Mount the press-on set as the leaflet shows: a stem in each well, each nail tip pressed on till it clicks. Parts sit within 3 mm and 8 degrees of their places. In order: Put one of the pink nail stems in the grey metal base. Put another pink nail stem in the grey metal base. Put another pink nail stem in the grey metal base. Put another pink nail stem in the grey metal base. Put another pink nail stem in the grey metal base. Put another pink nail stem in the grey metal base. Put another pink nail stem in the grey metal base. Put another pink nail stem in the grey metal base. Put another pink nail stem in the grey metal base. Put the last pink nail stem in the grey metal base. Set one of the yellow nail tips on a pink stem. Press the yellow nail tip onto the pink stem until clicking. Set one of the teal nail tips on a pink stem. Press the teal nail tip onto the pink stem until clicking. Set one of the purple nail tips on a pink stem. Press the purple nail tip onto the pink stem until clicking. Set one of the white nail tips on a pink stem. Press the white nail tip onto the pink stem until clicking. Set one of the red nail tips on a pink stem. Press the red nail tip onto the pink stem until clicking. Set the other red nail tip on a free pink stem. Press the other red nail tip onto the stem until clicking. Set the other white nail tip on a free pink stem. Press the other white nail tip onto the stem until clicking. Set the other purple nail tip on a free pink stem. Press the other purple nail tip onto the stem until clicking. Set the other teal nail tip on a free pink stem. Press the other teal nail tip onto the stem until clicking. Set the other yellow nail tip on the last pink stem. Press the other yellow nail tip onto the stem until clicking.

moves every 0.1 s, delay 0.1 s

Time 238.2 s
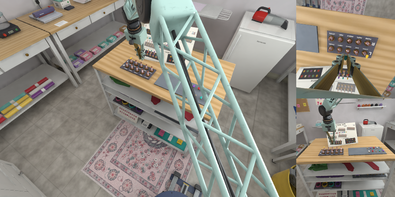C553 R487661478513597519414501552011e509532359

R471512518
R484515511
R494514504
R500509501
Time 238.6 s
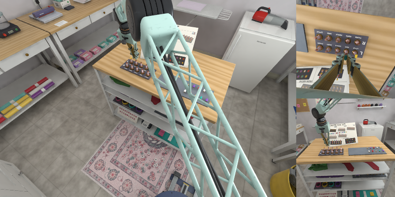C553 R479666483513597520414501551011e504543361

hold
hold
hold
hold
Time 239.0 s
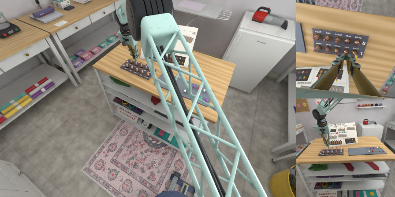C553 R479667483512597521414500551011e505543361

R500506500
R500511500
R500513500
R500509500
